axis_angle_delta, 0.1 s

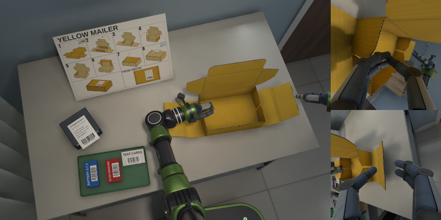R 566 -306 912, 45 48 -75, 3 -85 -53, 40, tips 0 -29 145, 12 28 147, -12 28 146. L 575 65 881, 19 -79 -59, 13 -57 81, 0, tips 0 9 145, 12 2 144, -12 1 144. Base. Camera 158 316 2144, 33 -6 -94, -14 -99 1

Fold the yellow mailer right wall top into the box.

right position: -0.3 -3.2 -2.8; rotation: 0.98 0.18 0.10 9.6; gripper: 4.0; thumb: 0.0 0.0 0.0; index: 0.0 0.0 0.0; middle: 0.0 -0.1 0.0
left position: 0.0 -0.2 -0.8; rotation: -0.92 0.03 -0.40 1.0; thumb: 0.0 -0.2 -0.1; index: 0.0 -0.7 0.2; middle: 0.0 -0.5 0.2
base: 0.0 0.0 0.0
